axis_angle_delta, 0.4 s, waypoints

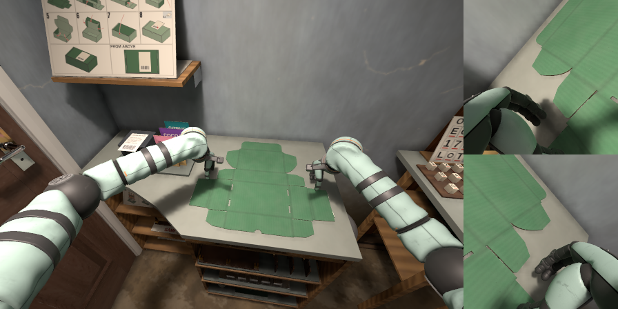R 623 -208 844, -18 0 -98, 98 0 -18, 43, tips 13 11 105, 18 67 105, 4 67 105. L 626 171 843, -17 0 -99, -99 1 17, 43, tips 13 -11 105, 18 -67 105, 4 -67 105. Base. Head 8 34. Camera 155 12 1366, 74 11 -67, 14 -99 -2

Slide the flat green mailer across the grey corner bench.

right position: -0.1 -0.1 -0.1; rotation: -0.07 -0.97 -0.21 0.2; gripper: 4.4; thumb: 0.0 0.0 0.0; index: 0.0 0.0 0.0; middle: 0.0 0.0 0.0
left position: 0.0 -0.1 0.0; gripper: 4.4; thumb: 0.0 0.0 0.0; index: 0.0 0.0 0.0; middle: 0.0 0.0 0.0
base: 0.0 0.0 0.0
